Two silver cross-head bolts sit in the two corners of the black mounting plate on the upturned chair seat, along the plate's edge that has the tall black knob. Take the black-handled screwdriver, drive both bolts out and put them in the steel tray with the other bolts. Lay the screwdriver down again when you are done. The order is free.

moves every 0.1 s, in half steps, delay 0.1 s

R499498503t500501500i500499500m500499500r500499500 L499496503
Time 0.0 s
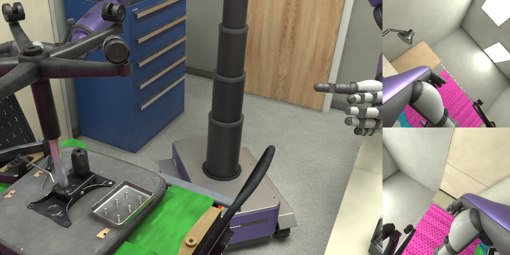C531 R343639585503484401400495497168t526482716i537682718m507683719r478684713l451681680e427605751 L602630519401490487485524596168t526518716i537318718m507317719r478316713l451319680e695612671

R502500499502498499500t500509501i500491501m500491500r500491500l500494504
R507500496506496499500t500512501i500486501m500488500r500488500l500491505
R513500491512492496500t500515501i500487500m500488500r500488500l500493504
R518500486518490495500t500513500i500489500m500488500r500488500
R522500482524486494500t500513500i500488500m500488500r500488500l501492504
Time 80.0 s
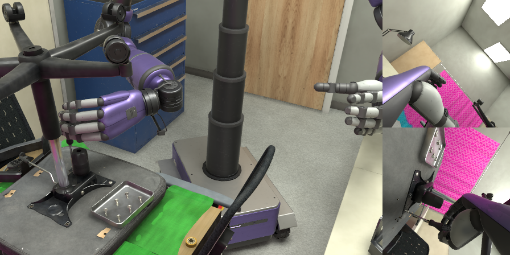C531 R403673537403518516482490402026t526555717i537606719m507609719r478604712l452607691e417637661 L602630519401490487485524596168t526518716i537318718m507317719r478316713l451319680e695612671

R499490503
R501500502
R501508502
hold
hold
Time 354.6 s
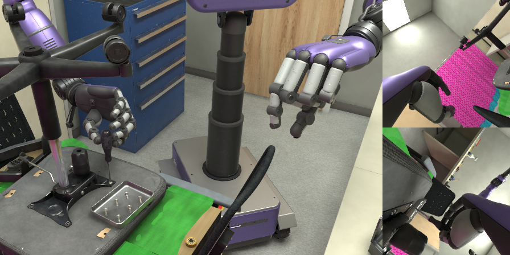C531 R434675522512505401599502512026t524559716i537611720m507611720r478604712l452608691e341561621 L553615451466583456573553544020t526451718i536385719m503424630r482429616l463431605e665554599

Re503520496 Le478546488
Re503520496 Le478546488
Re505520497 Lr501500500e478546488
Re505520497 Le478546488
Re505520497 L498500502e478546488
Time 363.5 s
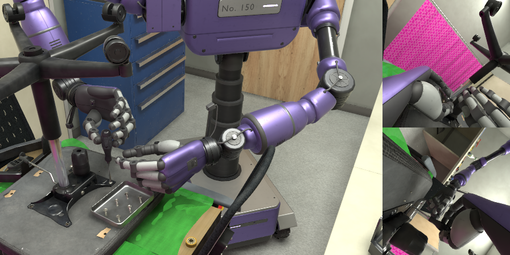C531 R434675522513504401599502513026t525559716i537611720m507611720r478604712l452608691e354556619 L451688515404514524524500597000t528428712i538397715m503425624r483430611l463431600e627661598

Lt500492498m500500494r500499495l501499496
Lt500500501i499502500m500500494r500499495l501499496
Lt497527507i495480506m499499509r500500507l500502507
L499500503i495481506
Li496485504m500499510
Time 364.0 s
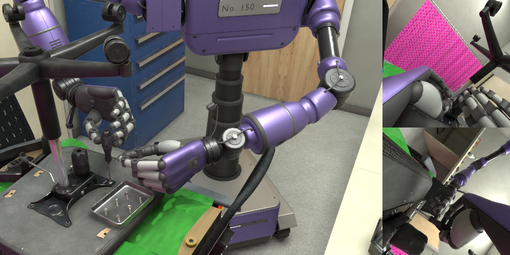C531 R434675522513504401599502513026t525559716i537611720m507611720r478604712l452608691e354556619 L451689515404514524524500597011t526443716i536387719m503425627r483430614l463432603e627661598

L499500503i498496501r500500502
Li498498500
Li499504500
Lt501497500i499497499m499499499r500500499l501499499
Lt501493499i499499499m499499496r500499496l501499496
L483502507t501485497i500507497m500500495r500500495l501499495
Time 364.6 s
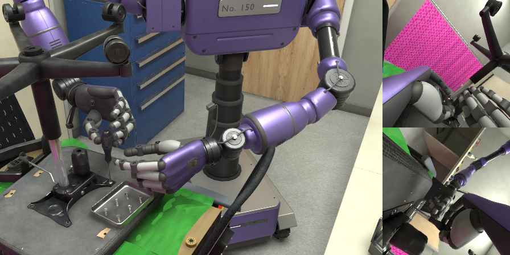C531 R434675522513504401599502513026t525559716i537611720m507611720r478604712l452608691e354556619 L451689515404514524524500597019t526448717i536382719m503424628r483430615l463432604e627661598

L464504513t500498501i498500501m499500503r500500501l500500501
L450504517i498502501
L451504515i498501501
L463506511i499506500
L473504510t500501500i499507500m500498502
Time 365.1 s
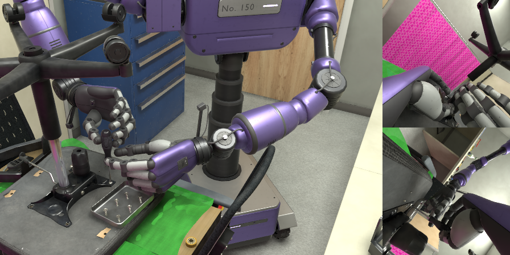C531 R434675522512504401599502513026t525559716i537611720m507611720r478604712l452608691e354556619 L441690518404514525525500597015t526444718i536380720m503426628r483430615l462431604e617662599

L485502506
L491500505i498509499
L496500502t500498499i498503498
Lt501487496i500510496m500498498r499500497l501500498
Lt500501500i498503499m500498502r499500500l501500500
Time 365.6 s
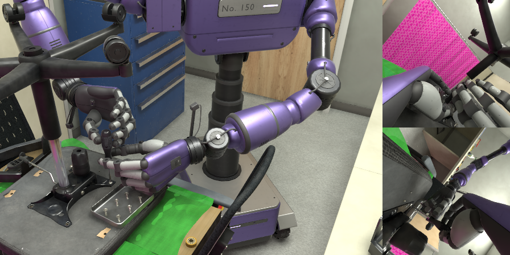C531 R434675522513504401599502513026t525559716i537611720m507611720r478604712l452608691e354556619 L438691519404514524524500597013t526444717i536383720m503425628r483430615l462431604e615663600

Li498503501
Lr500500502
Li499506500
Lt501496499i499501498
Lt501484496i500512496m500499498r500499496l501500497
Lt503474492i502522493m500500495r500500495l501499495
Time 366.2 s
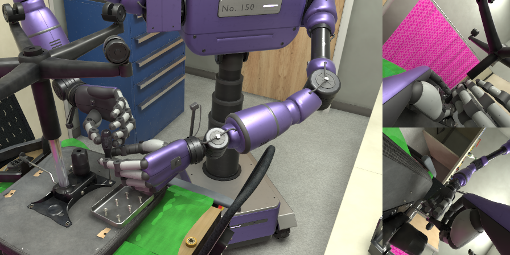C531 R434675522513504401599502513026t525559716i537611720m507611720r478604712l452608691e354556619 L438691519404514524524500597012t526443717i536384719m503425628r482430615l463431604e615663600

Lt502474492i502524493m500501494r500500495
Li500519494m502501494r500499495l501499496
Li496518494m503500494r500499495l501499496
L500498496t501478492i495518494m503500494r500499495l501499496
L501502493i496518494m503500495r500499495l501499496
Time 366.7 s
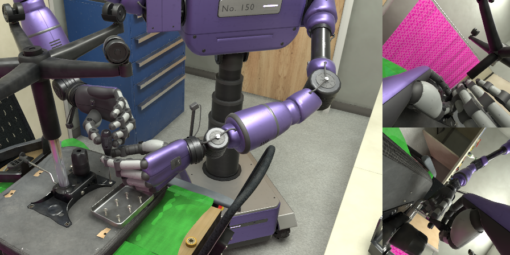C531 R434675522512504401599502513026t525559716i537611720m507611720r478604712l452608691e354556619 L438691519404514524524500597002t527436716i537391717m506425619r482429607l463430596e615662600

L501504493t503478492i497518494m503500495r500499495l500499496
Li497518494m502499496r500499495l500499496
Lm502498497r500499496l500499496
Lm501498498r500498497l500499497
Li499517495m501498498l500499498
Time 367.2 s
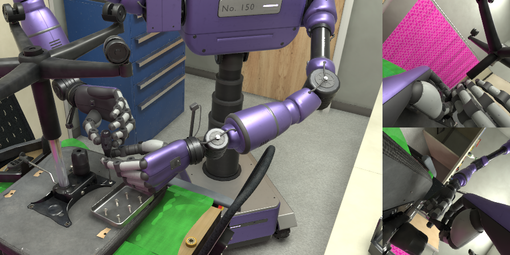C531 R434675521513504401599502513026t525559716i537610720m507611720r478604712l452608691e354556619 L437690519404514525525500597003t526437716i532392717m510424612r483428600l462428590e614662600

Lt503477492m501498498r499497498
Lm500499499
Li501517494m501499499
hold
hold
Lt501477492
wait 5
Lt500477492
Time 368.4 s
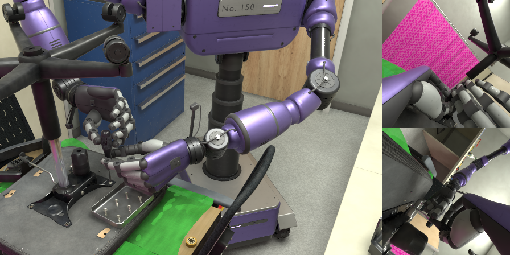C531 R434675521513504401599502513026t525559716i537610720m507611720r478604712l452608691e354556619 L437690519404514525525500597004t525437716i529393717m511421610r482425598l461427589e614663600

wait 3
Lt499477492
hold
hold
L503508501502490499500
L503508505502482499500t498477492i502518494
R501506506 L503508505499484498500
hold
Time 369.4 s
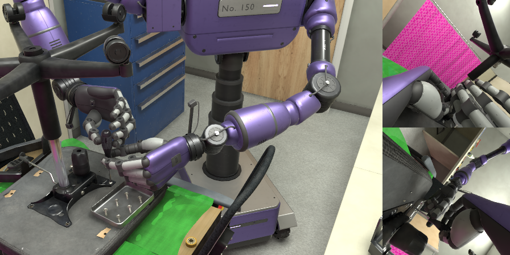C531 R435675522513504401599502513026t525559716i537610720m507611720r478604712l452608691e354556619 L438690519402515516517499599003t524436715i529392717m511421610r482425598l461427589e616669603

hold
Lt498479492
L501508497500498500500
R496506502502494499500 L500508500500488500500
R495508503502486499500 L502508504500480500500
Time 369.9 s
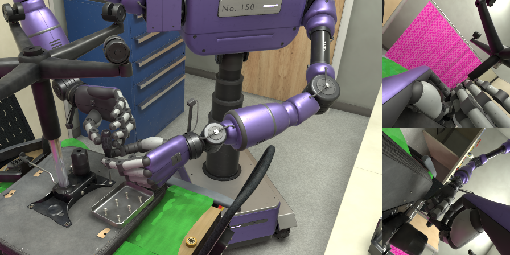C531 R434675521514504401599502514026t525559716i537610720m507611720r478604712l452608691e354556619 L437690519402514514514499599003t524436715i529391717m511421610r482425598l461427589e616672604

R496508505502488499500 Lt497480493
hold
L502510495498498501500
hold
L501508497500498500500
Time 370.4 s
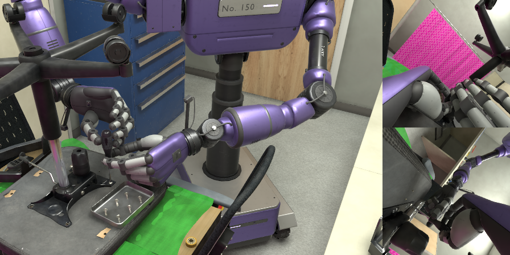C531 R434675522520504402598502520026t525559716i537610720m507611720r478604712l452608691e355556618 L438690519401514508508500600003t524436715i529391717m511421610r482425598l461427589e615678609

Lt496480493i503520493
R499508503502498499500 L501508497500496500500
R495508503502490499500 L500508500499488498500
R492508502502484499500 L501508502499482498500
R495508503502486499500 L500508500498486501500
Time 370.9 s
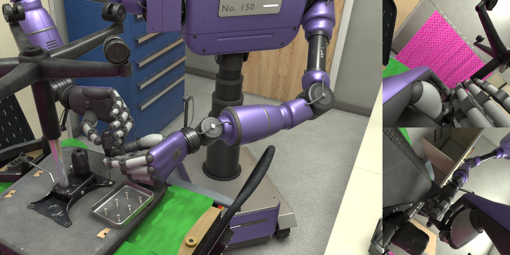C531 R434675522526504403597501526026t525559716i537610720m507611720r478604712l452608691e355555617 L437690520401515502502499600003t523436715i530391717m511421610r482425598l461427589e614684613

R496508502
Lt495478493i502522493
L503508496500498500500
hold
hold
